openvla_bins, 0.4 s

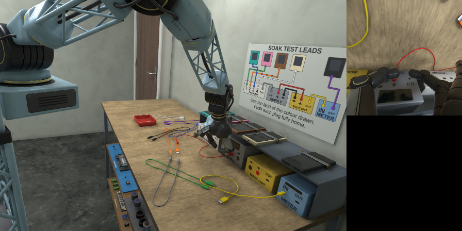R 195 148 943, 11 82 57, -51 -44 74, 20, tips 0 -23 158, 30 124 157, 0 21 160, -30 125 157. Base. Camera 489, 7 -95 -32

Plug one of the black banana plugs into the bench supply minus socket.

84 113 143 126 149 135 34 128 128 128 128 128 128 128 128 128 128 128 128 128 128 128
